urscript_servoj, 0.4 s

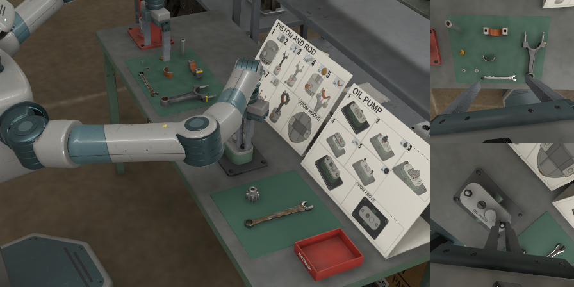R joints 104 47 -100 87 -81 90 -167, 666 -336 875, 1 0 -100, 46 -89 0, 16. L joints 104 33 -88 86 101 -100 54, 660 196 953, 0 0 -100, 0 -100 0, 128. Torso joints 544. Base. Camera -193 -1442 1958, 45 65 -61, 84 -55 2
servoj([1.8106, 0.8117, -1.7463, 1.5254, -1.4140, 1.5701, -2.9190]) # right
rq_move(223) # right
servoj([1.8148, 0.5770, -1.5419, 1.5048, 1.7635, -1.7438, 0.9488]) # left
rq_move(0) # left
set_torso([0.544])
set_base([0.000, 0.000, 0.0000])

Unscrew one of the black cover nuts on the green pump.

servoj([1.8105, 0.8123, -1.7466, 1.5269, -1.4130, 1.5702, -2.9097]) # right
rq_move(202) # right
set_base([0.000, 0.000, 0.0001])
